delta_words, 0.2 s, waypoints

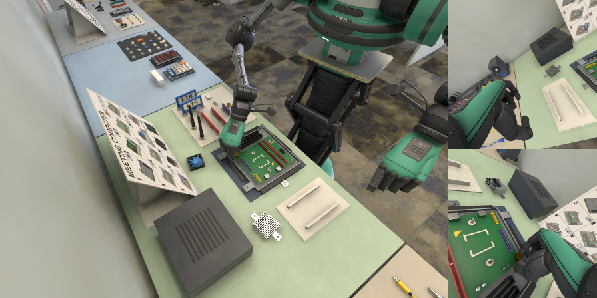R 9 680 505, -2 100 0, -44 -1 -90, 12, tips 17 28 124, 15 64 126, 6 45 69, -10 42 62, -22 40 56. L 337 489 273, -1 100 0, 74 1 67, 24, tips 17 -20 107, 16 -74 108, 6 -44 74, -10 -40 66, -21 -39 59. Base. Camera 703, -4 79 61, 100 5 0

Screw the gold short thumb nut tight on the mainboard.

R right 0 close 1t498500500i500500500m500499504r500500502l501499503 L right 0 open 1t500500500i500500500m500500500r500500500l500500500
